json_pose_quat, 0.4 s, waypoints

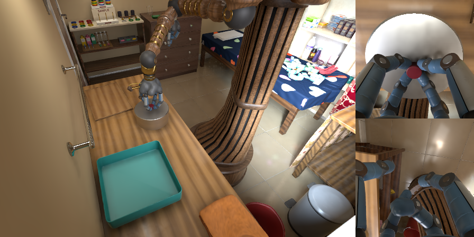R 480 -366 220, 14 -1 -99, -99 6 -14, 19, tips 0 -64 179, 23 0 179, 0 -26 113, -22 -1 179. L 476 291 103, 2 2 -100, 98 -19 1, 19, tips 0 20 177, 22 -1 177, 0 -18 177, -17 0 176. Base. Camera 215 1134 798, 9 -73 -67, -99 -14 1
{"right": {"position": [0.480, -0.366, 0.220], "rotation": [0.046, -0.685, 0.725, -0.052], "gripper": 0.019, "thumb": [0.000, -0.064, 0.179], "index": [0.023, 0.000, 0.179], "middle": [0.000, -0.026, 0.113], "ring": [-0.022, -0.001, 0.179]}, "left": {"position": [0.476, 0.291, 0.103], "rotation": [0.003, -0.773, -0.635, -0.013], "gripper": 0.019, "thumb": [0.000, 0.020, 0.177], "index": [0.022, -0.001, 0.177], "middle": [0.000, -0.018, 0.177], "ring": [-0.017, 0.000, 0.176]}, "base": [0.000, 0.000, 0.000]}

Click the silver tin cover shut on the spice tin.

{"right": {"position": [0.480, -0.367, 0.219], "rotation": [0.045, -0.685, 0.725, -0.052], "gripper": 0.018, "ring": [-0.022, 0.000, 0.179]}, "left": {"position": [0.477, 0.292, 0.106], "rotation": [0.003, -0.773, -0.635, -0.014], "thumb": [0.000, 0.022, 0.177], "index": [0.023, -0.001, 0.177], "middle": [0.000, -0.019, 0.177], "ring": [-0.018, 0.000, 0.176]}}
